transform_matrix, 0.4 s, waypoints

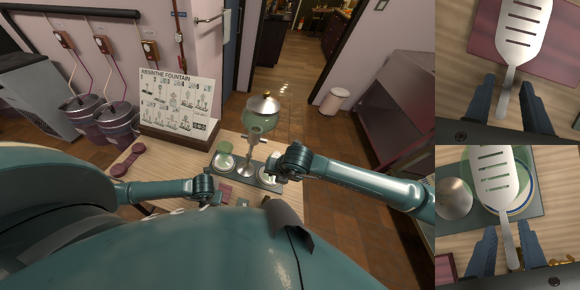R 446 -84 144, 34 1 -94, 3 -100 0, 26. L 297 138 28, 14 2 -99, 13 -99 0, 31. Base. Head 20 49. Camera 103 27 642, 62 23 -75, 35 -94 0
right matrix: 0.938 0.030 0.344 0.446 0.028 -1.000 0.011 -0.084 0.344 0.000 -0.939 0.144; gripper: 0.026
left matrix: 0.982 0.131 0.136 0.297 0.130 -0.991 0.018 0.138 0.137 0.000 -0.991 0.028; gripper: 0.031
base: 0.000 0.000 0.000
head: 0.356 0.850

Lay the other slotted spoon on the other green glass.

right matrix: 0.938 0.029 0.344 0.446 0.027 -1.000 0.011 -0.084 0.345 -0.001 -0.939 0.144
left matrix: 0.982 0.131 0.137 0.297 0.130 -0.991 0.017 0.138 0.138 0.001 -0.990 0.027; gripper: 0.007
